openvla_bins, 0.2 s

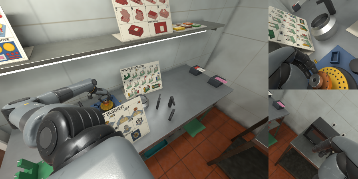R 567 190 62, 0 73 68, 81 -40 43, 96, tips 17 -13 122, 29 106 123, 6 107 125, -18 107 121. L -244 89 857, -2 74 67, -83 36 -42, 33, tips 17 -22 123, 26 -72 124, 6 -72 124, -13 -40 66. Base. Head 54 43. Camera 768, 0 -73 -68

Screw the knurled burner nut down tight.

128 128 128 128 128 128 255 128 128 128 128 128 128 128 128 128 128 128 128 128 129 128 130 91 94 89 128 128 128 128 128 128 128 128 128 128 128 128 128 128 128 128 128
